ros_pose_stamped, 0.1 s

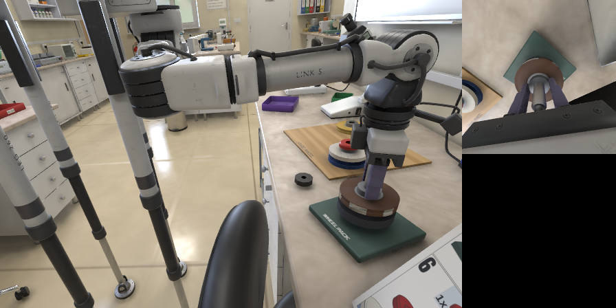R 525 -497 858, 0 0 -100, -64 -77 0, 39. Base. Camera 176 -765 1140, 26 84 -47, 94 -34 -8
pose: {position: {x: 0.5248, y: -0.4971, z: 0.8583}, orientation: {x: -0.940, y: 0.342, z: -0.001, w: 0.001}}
gripper: {position: 0.0392}
base: {forward: 0.0000, left: 0.0000, turn_left: 0.000}

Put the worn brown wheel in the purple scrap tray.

pose: {position: {x: 0.5248, y: -0.4971, z: 0.8713}, orientation: {x: -0.940, y: 0.342, z: -0.001, w: 0.000}}
gripper: {position: 0.0002}
